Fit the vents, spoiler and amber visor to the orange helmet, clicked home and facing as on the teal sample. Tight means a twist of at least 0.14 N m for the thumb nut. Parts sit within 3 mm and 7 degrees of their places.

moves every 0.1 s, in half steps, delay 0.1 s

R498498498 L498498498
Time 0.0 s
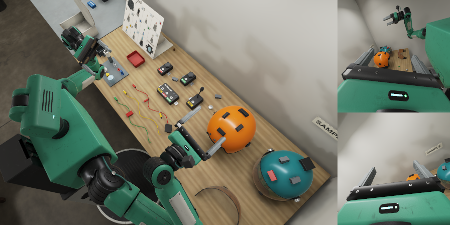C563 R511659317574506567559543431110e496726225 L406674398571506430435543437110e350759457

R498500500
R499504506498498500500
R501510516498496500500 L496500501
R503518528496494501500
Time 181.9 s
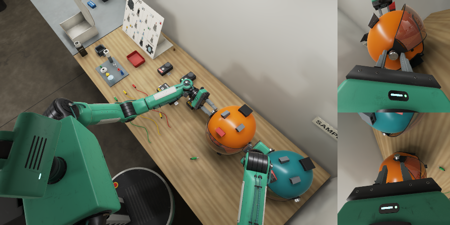C563 R562743320522585548432549445038e519700205 L526765378562500421449576460039e406762384

L498498500441500574500
L498498498441500576500
L498498498439500576500e501494506
L496498501439498576500
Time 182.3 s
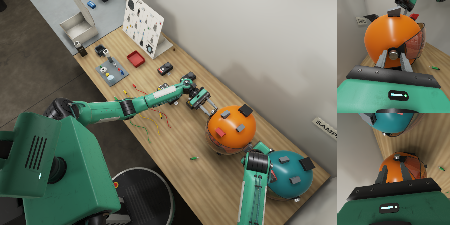C563 R562743320522585548432549445038e519700205 L526765378562500421422516439039e405761387

L496498501439500576500
L498498498441500576500
L499498496441500576500
L499498496441500576500
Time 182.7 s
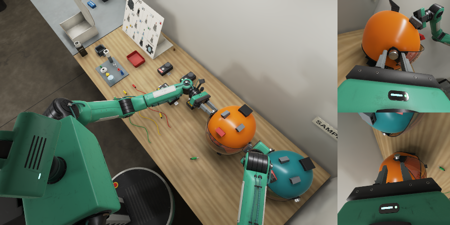C563 R562743320522585548432549445038e519700205 L526766378562500422434447447039e403760389

L500496498446500569500e505492507
L500496498454500559484
L498498498472500536500
hold
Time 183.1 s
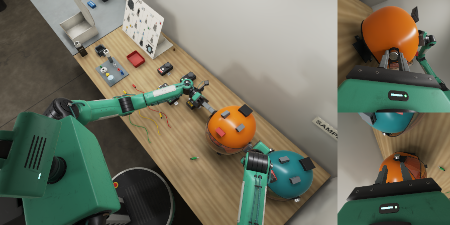C563 R562743320522585548432549445038e519700205 L526766378562501421469408475027e403758391

L498496498498500500493
L498496498503500495500
L498496498520500476500
L498496498538500450500
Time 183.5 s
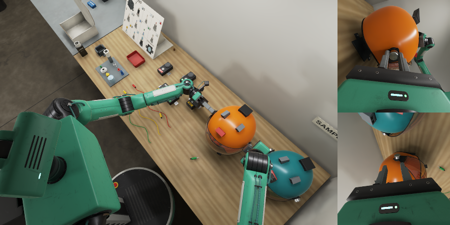C563 R562743320522585548432549445038e519700205 L526766378562501422468409474027e403758392

L498496498551500434500
L498496498557500426500
L498496498559500424500
L498496498559500424500
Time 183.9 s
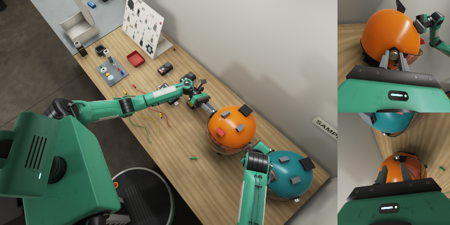C563 R562743320522585548432549445038e519700205 L526766378562501422433450446027e403759390

L498496498559500424500
L496496499561502422500
L496496499561502422500e515504481
L496496499559502424500
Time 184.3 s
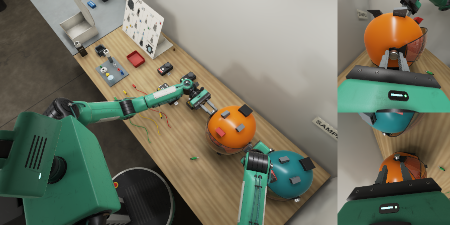C563 R562743320522585548432549445038e519700205 L526766378562501422423519439027e404761387

L496496499559502424500
L496496499559502424500
L496496499554502429500
L495496497546502441500
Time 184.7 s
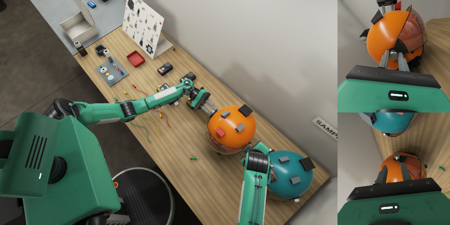C563 R562743320522585548432549445038e519700205 L526766378562500422451578461027e405762384

L495496497528502464500
hold
L495498497502500498500
hold
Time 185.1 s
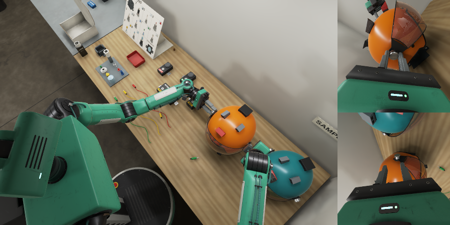C563 R562743320522585548432549445038e519700205 L526766378562500422469592476027e406762383

L496498499500502500500
hold
hold
L495498497498500500512
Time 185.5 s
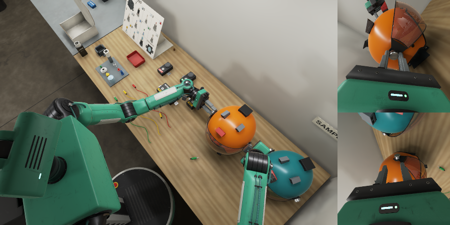C563 R562743319522585548432549445038e519700205 L526766378562500422470592476027e406762383

hold
hold
L496498501
L498498500497502505500
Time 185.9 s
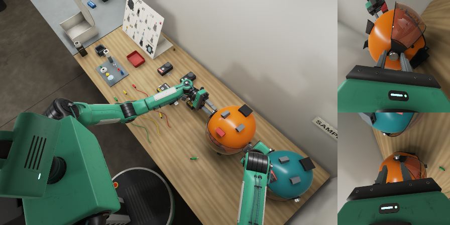C563 R561743319523585548432549445038e519700205 L526765377562499422470592476039e406762383

L496498503482500526500
L494498503462500548500
L494498503449500564500e503496506
L496498503442500572500
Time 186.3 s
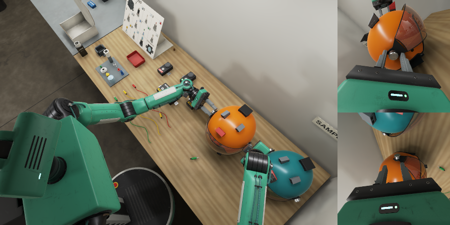C563 R562743320522585548432549445038e519700205 L526766378562500421449576460039e405762384

L498496500441500576500
L498498498441500576500
L498498498439500576500
L498498500439500576500
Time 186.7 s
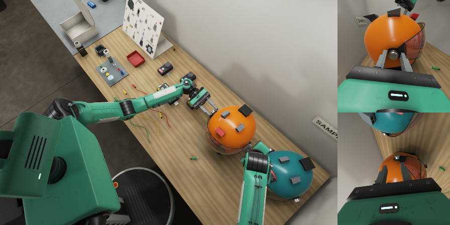C563 R562743320522585548432549445038e519700205 L526766378562500421422516439039e404761386

L498498500441500576500
L498498498441500576500e501494508
L498498498439498576500
L499498496441498574500
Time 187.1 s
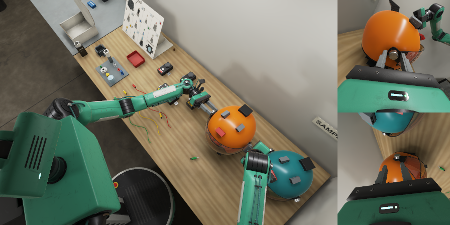C563 R562743320522585548432549445038e519700205 L526765378562500421433447447039e404760389

L499498496446500569500
L500498498454500559484
L498498500472500536500
L498498498490500512500
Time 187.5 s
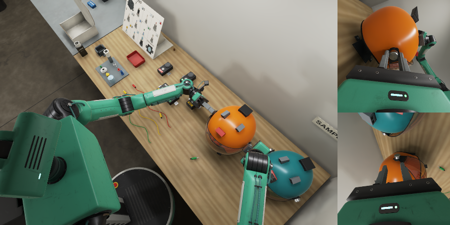C563 R562743320522585548432549445038e519700205 L526766377562501422469409474027e403759392

L498496498498500502493
L498496498503500495500
L498496498520500474500
L498496498538500452500
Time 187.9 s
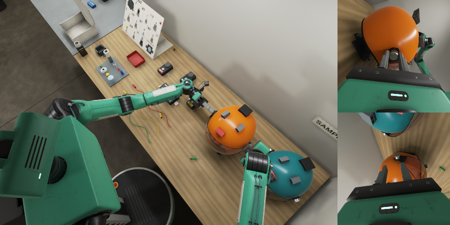C563 R562743320522585548432549445038e519700205 L526766377562500422468409474027e403759392

L498496498551500436500
L498496498557500426500
L498496498559500424500
L498496498559502424500e516504479
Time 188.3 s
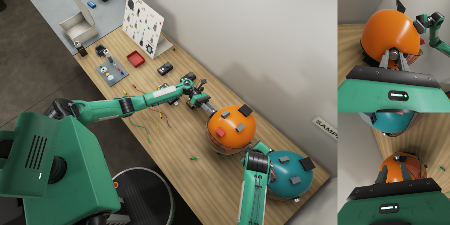C563 R562743320522585548432549445038e519700205 L526766377562501422433449446027e403760390

L496496499561502422500
L496496499561500422500
L496496499559500422500
L496496499559502424500
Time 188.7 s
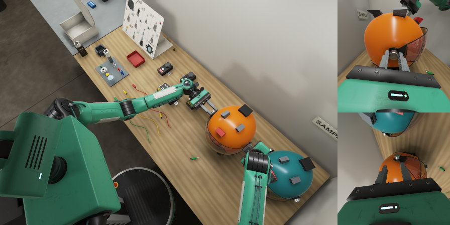C563 R562743320522585548432549445038e519700205 L526766378562500422423519439027e404761386

L496496499561502424500
L496496499559502424500
L496496499554502429500
L496496499546502441500
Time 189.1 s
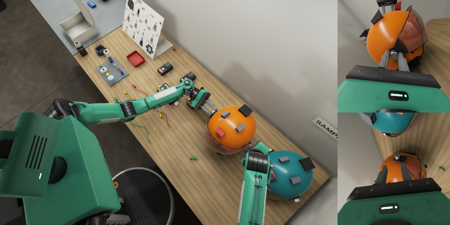C563 R562743320522585548432549445038e519700205 L527766378562500422451578461027e405762384

L496496499528500464500
hold
L496498499502500498500
hold
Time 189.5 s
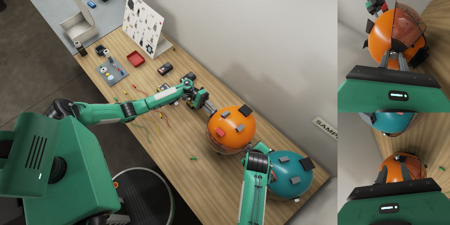C563 R562743319522585548432549445038e519700205 L526765377562500422470592476026e406762383

hold
L496498499500502500513
hold
L496498501498500502500
L498498500
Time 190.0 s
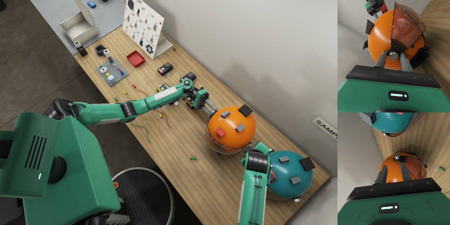C563 R562743319522585548432549445038e519700205 L526765377562500421470593477039e406762383

L498498500497500505500
L496498501480500524500e506498497
L494498503462500548500
L496498501449500564500
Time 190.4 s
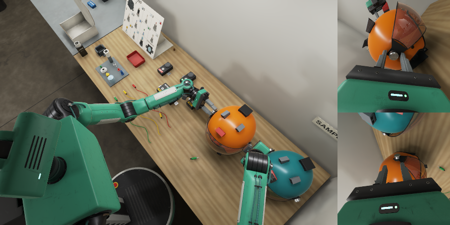C563 R562743320522585548432549445038e519700205 L526765378562500421463588471039e406762383

L496498501444500571500
L496498501441500574500
L498498500439500576500
L498498498439500576500
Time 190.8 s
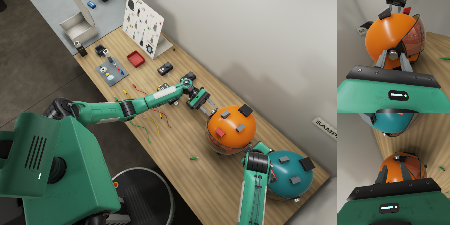C563 R562743320522585548432549445038e519700205 L526765378562500421429542444039e405761386

L498498498441500576500e501494506
L498498500441500576500
L498498498439500576500
L498498498439500576500
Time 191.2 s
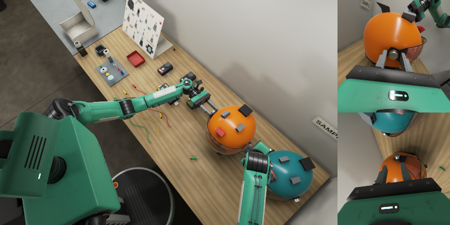C563 R562743320522585548432549445038e519700205 L526765378562500421425472441039e404760388

L500498498441500576500
L500498498446500569500
L498498498454500559483
L498496498472500536500
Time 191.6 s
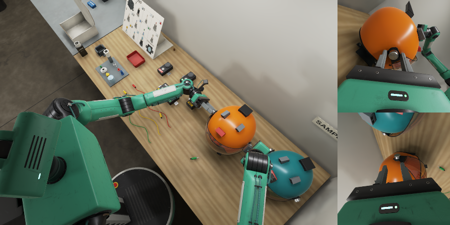C563 R562743320522585548432549445038e519700205 L526766377562500421456417466039e403759391

L498496498
hold
L498496498503500495500
L498496498520500476494
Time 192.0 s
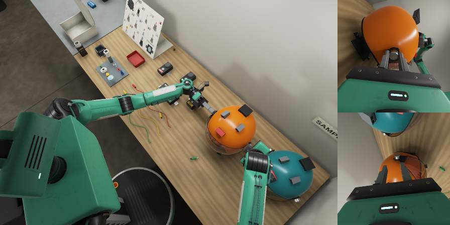C563 R562743320522585548432549445038e519700205 L526766377562500421471407477026e403758392

L498496498538500452500
L498496498551500434500e512508479
L498496498557500426500
L498496498559500424500
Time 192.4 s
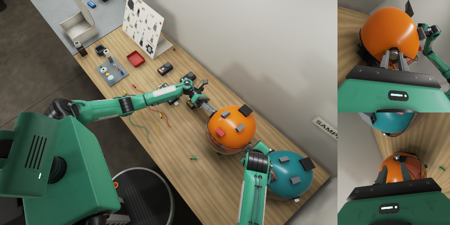C563 R562743320522585548432549445038e519700205 L526766377562501422445428456025e403759390

L498494498559500422500
L498494498559500422500
L498494498559500422500
L497494496561502422500
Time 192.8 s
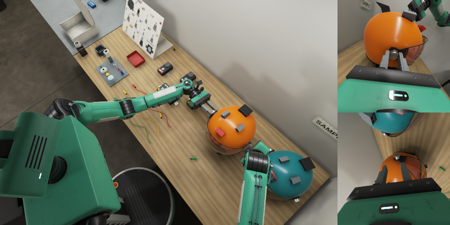C563 R562743320522585548432549445038e519700205 L526766378562500422422491438025e404761387

L495494497561502422500
L495494497559502422500
L495494497559502424500e515502483
L495496497554502431500
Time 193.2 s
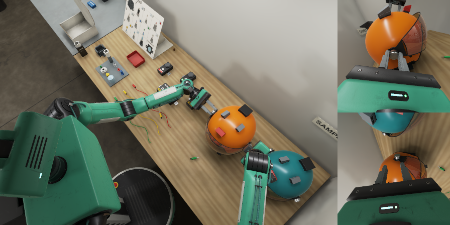C563 R562744320522585548432549445038e519700205 L527766378562500422437560450025e405761385

L495496497546502441500
L495496495528502464500
L495496495510502486500
hold
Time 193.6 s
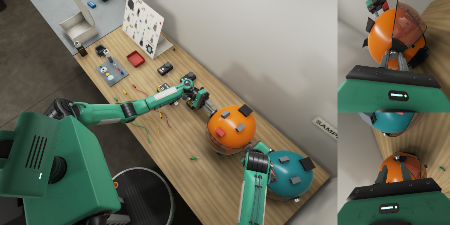C563 R562743320522585548432549445038e519700205 L527766378562501422469592475025e406762383

hold
L493496495498502500514
hold
L496498499500500500500
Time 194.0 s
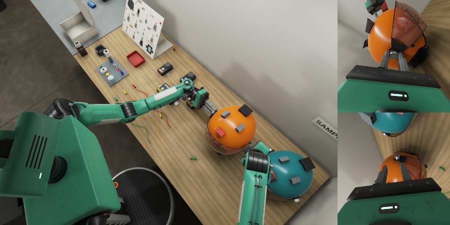C563 R562743320522585548432549445038e519700205 L526765377562500422470592476036e406762383

hold
L500500502497500505500
L498500500480500524500
L494498503462500548500
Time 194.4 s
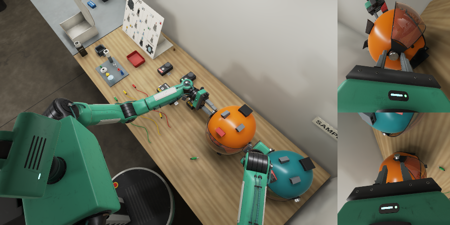C563 R562743320522585548432549445038e519700205 L526765377562500421468592476039e406762383

L494498501449500564500
L496496501442500572500
L498498500441500574500
L498498500439500576500e505494505
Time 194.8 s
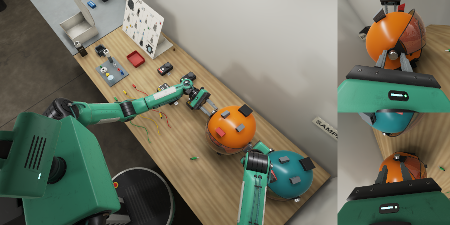C563 R562743320522585548432549445038e519700205 L526765378562500421436557449039e405761385

L498498500439500576500
L498498498439500576500
L498498498441500576500
L498498500441500576500
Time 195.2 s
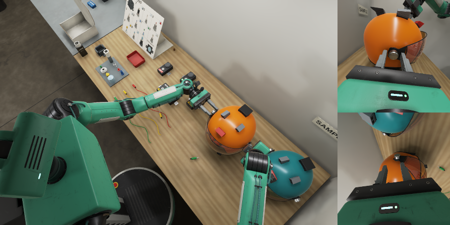C563 R562743319522585548432549445038e519700205 L526765378562500421422489439039e404760387

L498498498439500576500
L499498496441498576500
L499498496446500569500
L498496498454500559483
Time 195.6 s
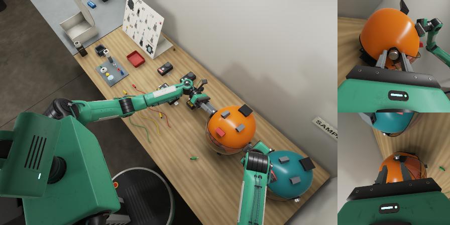C563 R562743320522585548432549445038e519700205 L526766377562500422447427458039e403759390

L498498500472500536500
L498498500490500512500
hold
L498496498503500495500
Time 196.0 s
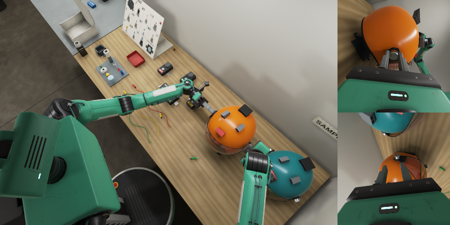C563 R562743320522585548432549445038e519700205 L526766377562500421471407476025e403758392

L498496498520500474495e510504488
L498496498538500452500
L498496498551500436500
L498496498555500427500
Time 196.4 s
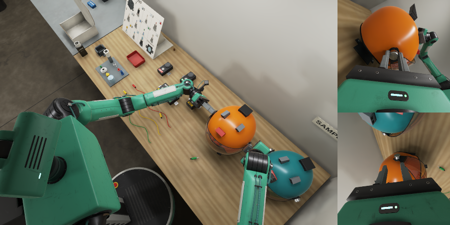C563 R562743320522585548432549445038e519700205 L526766377562501422455418464025e403759390

L498496498559500424500
L498496498561500422500
L498496498559502422500
L498496498559502424500
